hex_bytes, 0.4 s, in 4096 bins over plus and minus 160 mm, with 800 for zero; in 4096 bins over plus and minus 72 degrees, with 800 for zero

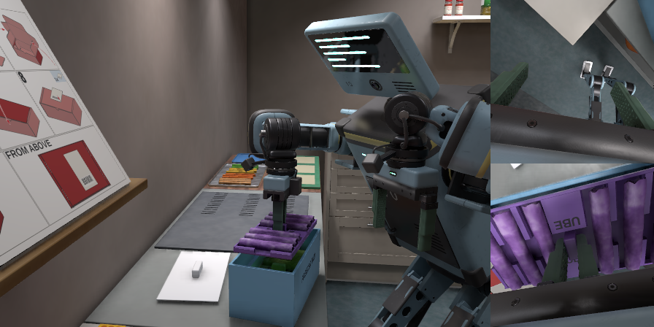R 76 357 1012, -1 100 -4, 33 4 94, 14. L 271 289 790, -1 100 0, -36 -1 93, 110. Base. Camera 519, 0 21 98, 100 0 0

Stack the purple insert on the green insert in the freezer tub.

8027FF8EA800800800E69800800800800800800000800800800
